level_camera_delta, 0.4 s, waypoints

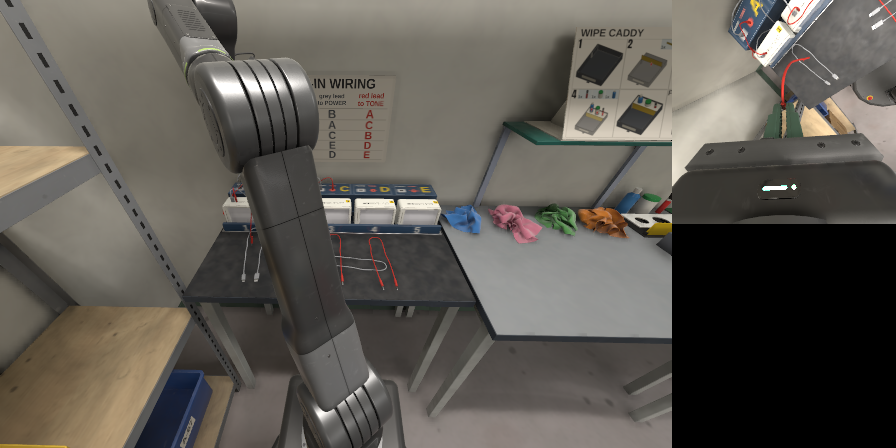R -283 199 641, -25 96 16, 72 29 -63, 6. Base. Head 3 38. Camera 623, 0 62 79, 100 0 0

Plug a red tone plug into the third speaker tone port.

R506416508520505493494 B500500500
